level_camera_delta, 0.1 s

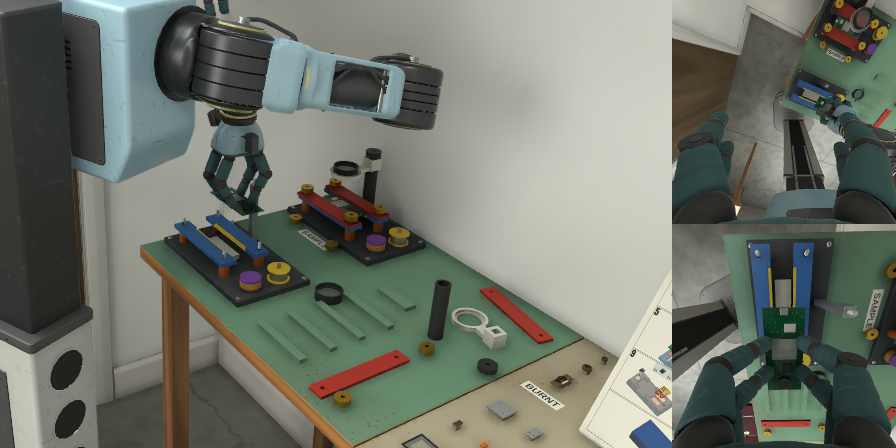R -121 609 1301, 1 100 -1, 80 0 60, 24, tips 18 -20 131, 19 20 131, -19 20 131, -19 -20 131. L -231 321 1450, 0 100 0, 86 0 -50, 112, tips 19 66 131, 19 -66 131, -19 -66 131, -19 66 131. Base. Camera 759, 4 45 89, 100 -8 0

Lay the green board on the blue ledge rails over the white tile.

R470517534501499501485t500513495i500481493m500483494r500515494 L499500500500500500500 B500500500
